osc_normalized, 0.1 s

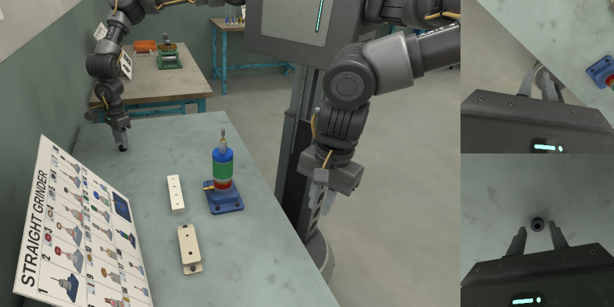R 482 -461 35, 0 0 -100, 0 -100 0, 45. L 419 301 181, 0 0 -100, 0 -100 0, 19. Base. Camera 879 464 607, -61 -56 -55, -69 73 2

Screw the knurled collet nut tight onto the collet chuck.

[-0.003, 0.000, -0.023, 0.000, 0.000, 0.000, 0.18, 0.000, 0.000, 0.000, 0.000, 0.000, 0.000, 0.66, 0.000, 0.000, 0.000]
